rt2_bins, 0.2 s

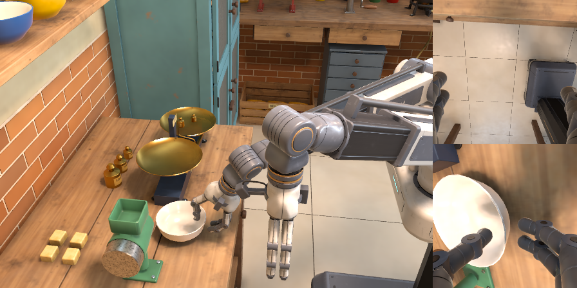R 655 259 62, 44 -7 -90, -89 13 -44, 29, tips 0 -23 145, 12 23 146, -12 22 146. L 462 521 284, 0 0 -100, 0 -100 0, 126, tips 0 75 145, 12 -74 147, -12 -74 147. Camera 479 1120 896, 14 -82 -55, -99 -15 -1

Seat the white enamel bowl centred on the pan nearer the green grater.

0 132 128 119 128 128 128 205 128 128 129 128 127 128 128 127 129 128 128 128 128 128 128 0 128 128 128 128 128 128 128 128 128
